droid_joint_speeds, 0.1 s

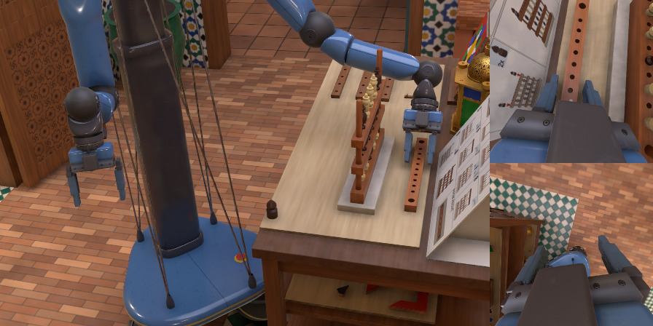R joints 23 -4 127 0 -106 0, 417 -358 967, 27 -11 -96, -39 -92 0, 94. L joints 33 37 43 43 -77 -90, 646 411 883, 45 -50 -74, -74 -67 0, 46. Torso joints 741. Base. Camera 1733 -646 1890, -74 38 -55, 50 86 -8

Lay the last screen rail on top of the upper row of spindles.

[0.00, 0.00, 0.00, 0.00, 0.00, 0.00, 0.00, -0.01, 0.00, -0.03, 0.00, 0.03, -0.01, 0.51, 0.000, 0.000, 0.000, 0.00]
